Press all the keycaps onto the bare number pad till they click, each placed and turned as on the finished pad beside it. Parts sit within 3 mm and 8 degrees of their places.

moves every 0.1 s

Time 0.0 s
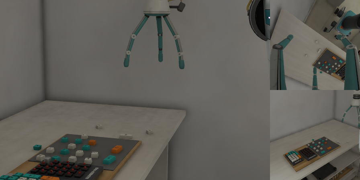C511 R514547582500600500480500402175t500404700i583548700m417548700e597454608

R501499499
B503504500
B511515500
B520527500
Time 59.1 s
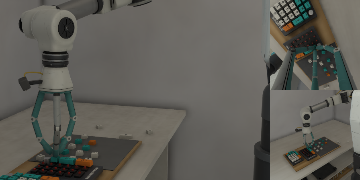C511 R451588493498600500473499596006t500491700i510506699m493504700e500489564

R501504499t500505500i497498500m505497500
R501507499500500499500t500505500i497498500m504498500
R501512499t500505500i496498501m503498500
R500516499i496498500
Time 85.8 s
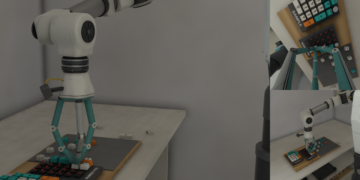C511 R465589483500600500466500594000t500496698i505504698m496503698e498490561

hold
R501502501
R500492504t500512496i484490494m516490494
R491490518t500506498i491494496m510494496
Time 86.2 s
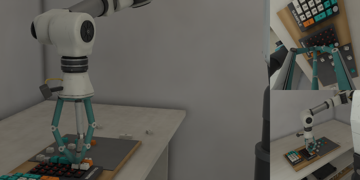C511 R465589484500600500466500594000t500495698i504503699m496503699e498490561

R481491536t500494500i503502499m497501499
R470493553t500486501i511506501m488506501
R463497565t500486501i512507501m488507501
R459498570t500491501
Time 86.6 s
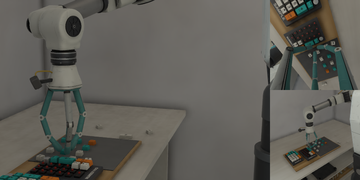C511 R455587500500600500466500594022t500482699i515508699m485508699e503488569

R459500571
R464509563
R472518551
R482517532
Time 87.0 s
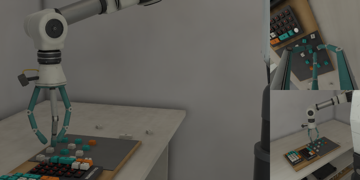C511 R443591520501600500466500594026t500481700i517510699m484510700e507488574

R491510516
hold
hold
hold
hold
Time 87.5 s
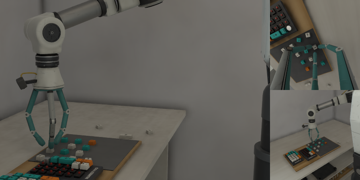C511 R442592523500600500466500594026t500481700i517510699m483510700e508490575

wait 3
R500504498
R500508498
R500509498
R500507499
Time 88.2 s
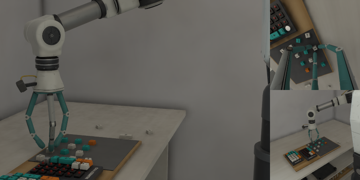C511 R442595523500600500466500594026t500481700i517510699m483510700e508491574

hold
R501501499
hold
Rt500503500i498499500m502498500
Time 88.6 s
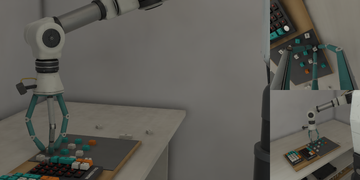C511 R442596523500600500466500594026t500481700i517510699m484510700e508491574

Rt500505500i496498500m504497500
Rt500505500
Rt500504500i496498500m504498500
Rt500503499i497498499m504498499
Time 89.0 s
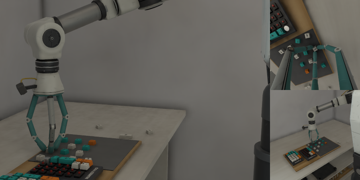C511 R442596523500600500466500594017t500486700i513507699m487508700e508491574

Rt500505498i494497498m507496497
Rm506495497
Rt500506498i494497498m507494497
Rt500504499i497498499m505495498
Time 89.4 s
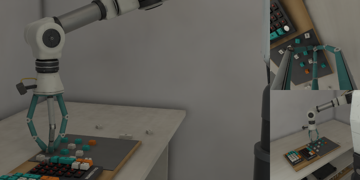C511 R442596523500600500466500594014t500487699i511506699m488508699e508491574

hold
hold
R501487499i497499499
R502476496500501500500
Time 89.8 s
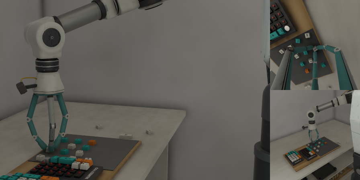C511 R442594523500600500466500594014t500486699i511506699m488507699e508491574

R508470481503502499500e493483496
R515473463506503497500e482484482
R523482443510504494500e471488464
R527491431512505493500
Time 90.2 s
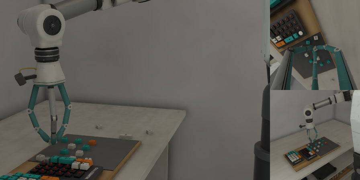C511 R447587512504600507469495595014t500486699i511507699m488507699e503486570

R530496425514505492500
R530499425514505492500m504494498
R527501434513505493500
R522503447510504495500
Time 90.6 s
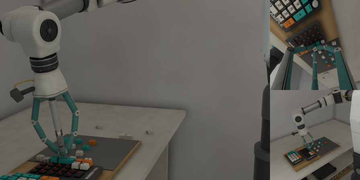C511 R456586490513597521474483595014t500486699i511507699m487507699e492487549

R515503466
R509502483503501499500
R504500494
hold
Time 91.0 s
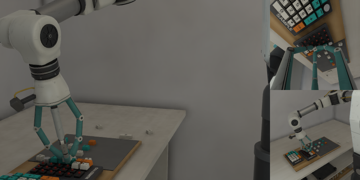C511 R459587484515596525475480595014t500486699i511507699m487507699e489488540

hold
hold
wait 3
R501503498503498502500
R502507497506496503500
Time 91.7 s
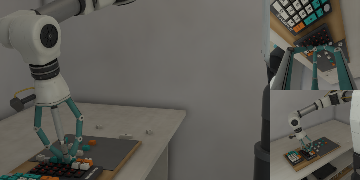C511 R459587484514596525474479594014t500486699i511507699m487507699e489488540

R502509496506496503500
R502508497505497502500
R501505499506499500500t500505499i498498500m506495498
R501503499507499499500t500504499i499499500m504497499
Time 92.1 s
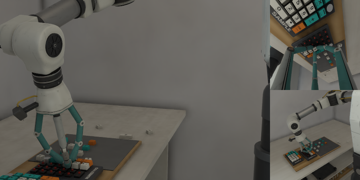C511 R459590484511594532472472592014t500486699i511507699m487507699e488489536

R501500498506500498500t500501500m501499500
Rt500499500i500501500m499500500
Rt500498500i501501500m499500500
Rt500498500i502501500m498501500
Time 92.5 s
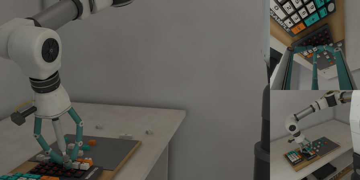C511 R459590484512592536471468590017t500485699i512507699m486508700e487489532

Rt500497500i503501500m498501500
hold
Rt500497500
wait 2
Rt500498500
hold
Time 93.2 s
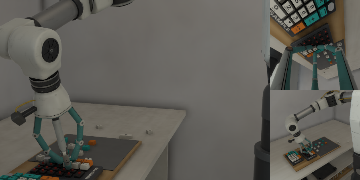C511 R459590484513592536471468590022t500482699i514508699m484509700e487489532

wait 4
R500500499t500499501
hold
hold
hold
R501495500t500498501
R501489500499500501500t500501501i498499500m503499500
R502488503490499504500t500504500i496498500m505497499
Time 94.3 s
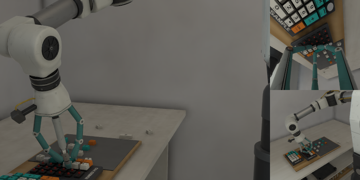C511 R459589484512593536471469591021t500482700i514508699m485508700e487489532

R503491506480499507500t500506500m505497500
R504495509471499510500t500506500i496498500m504497500
R505498509469500510500t500505500i496498500m504498500
R504499506477500508500t500506500i496498500m505498500
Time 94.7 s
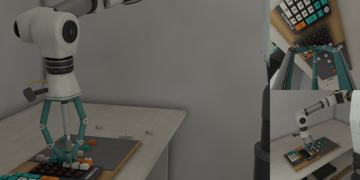C511 R460588485502600508472493596007t500490700i509505699m491505699e494488553

R503500502487500505500t500506500i496498500m504498500
R501504498t500506500i496498500m504498500
R501508497t500505500i496498500m504497500
R500512498i496497500m504497500
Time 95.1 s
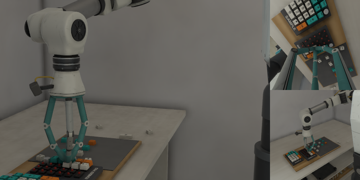C511 R460589485499600500472500596000t500496700i505504700m494504700e498489561

R501518499t500506498i494495497m507495497
R501519500t500511495i487491494m514491494
Rt500515494i483488492m519488492
hold
